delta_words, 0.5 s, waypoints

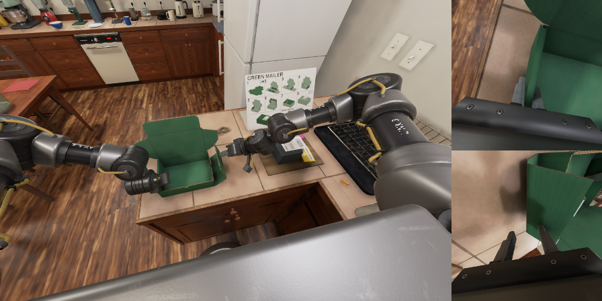R 4 552 410, -59 75 31, -79 -44 -43, 46. L -288 619 311, -11 88 47, 97 0 24, 9. Head -12 52. Camera 645, 0 79 61, 100 0 0

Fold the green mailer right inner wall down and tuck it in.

R left 33 up 15 near 14 tipaway 3 cw 8 tipright 15 open 1 L right 37 down 2 away 8 tipaway 1 cw 1 close 9
